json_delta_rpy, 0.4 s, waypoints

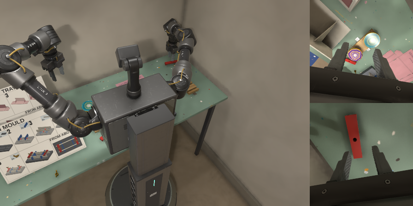R 590 -559 71, -1 0 -100, -100 6 1, 43. L 430 270 341, 0 0 -100, 59 -81 0, 50. Base. Camera -627 291 1197, 57 -34 -75, -48 -88 3

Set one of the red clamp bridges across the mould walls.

{"right": {"position": {"x": 12.1, "y": -14.6, "z": -1.6}, "rotation": {"roll": -0.3, "pitch": -0.3, "yaw": -5.7}}, "left": {"position": {"x": -0.2, "y": 0.5, "z": -0.1}, "rotation": {"roll": 0.0, "pitch": 0.1, "yaw": 0.0}}}
